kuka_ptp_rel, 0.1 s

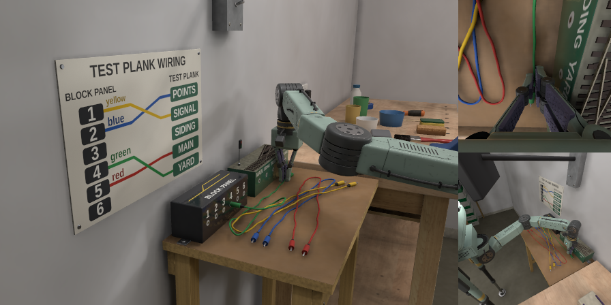R joints -21 98 82 78 -96 -99 30, 790 -184 877, 0 0 -100, 100 4 0, 2. Torso joints 589. Base. Camera 409 970 1304, 43 -86 -28, -90 -44 0

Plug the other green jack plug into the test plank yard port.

GRIP(0.0)
